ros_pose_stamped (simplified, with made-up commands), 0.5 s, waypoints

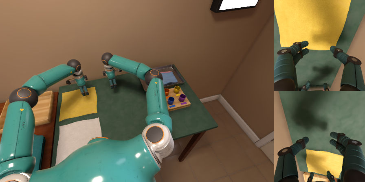R 627 -165 951, 15 0 -99, -99 -2 -15, 57, tips 0 -38 146, 12 37 147, -12 36 147. L 628 25 948, 14 0 -99, 99 1 14, 58, tips 0 38 145, 12 -37 147, -12 -37 147. Base. Camera -121 -94 1685, 62 -22 -75, -34 -94 -1
right_pose: {position: {x: 0.6270, y: -0.1655, z: 0.9506}, orientation: {x: -0.714, y: 0.696, z: -0.055, w: 0.055}}
right_gripper: {position: 0.0574}
right_thumb: {thumb_x: 0.0000, thumb_y: -0.0379, thumb_z: 0.1456}
right_index: {index_x: 0.0115, index_y: 0.0367, index_z: 0.1467}
right_middle: {middle_x: -0.0115, middle_y: 0.0365, middle_z: 0.1466}
left_pose: {position: {x: 0.6284, y: 0.0246, z: 0.9485}, orientation: {x: 0.703, y: 0.708, z: 0.049, w: 0.047}}
left_gripper: {position: 0.0579}
left_thumb: {thumb_x: 0.0000, thumb_y: 0.0382, thumb_z: 0.1453}
left_index: {index_x: 0.0115, index_y: -0.0370, index_z: 0.1468}
left_middle: {middle_x: -0.0115, middle_y: -0.0365, middle_z: 0.1466}
base: {forward: 0.0000, left: 0.0000, turn_left: 0.000}

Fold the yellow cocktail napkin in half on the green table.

right_pose: {position: {x: 0.6270, y: -0.1660, z: 0.9495}, orientation: {x: -0.714, y: 0.696, z: -0.055, w: 0.055}}
right_thumb: {thumb_x: 0.0000, thumb_y: -0.0382, thumb_z: 0.1453}
right_index: {index_x: 0.0115, index_y: 0.0369, index_z: 0.1466}
right_middle: {middle_x: -0.0115, middle_y: 0.0359, middle_z: 0.1466}
left_pose: {position: {x: 0.6282, y: 0.0234, z: 0.9477}, orientation: {x: 0.703, y: 0.708, z: 0.051, w: 0.051}}
left_gripper: {position: 0.0575}
left_thumb: {thumb_x: 0.0000, thumb_y: 0.0382, thumb_z: 0.1456}
left_index: {index_x: 0.0115, index_y: -0.0371, index_z: 0.1467}
left_middle: {middle_x: -0.0115, middle_y: -0.0366, middle_z: 0.1465}
base: {forward: 0.0020, left: 0.0204, turn_left: 0.005}
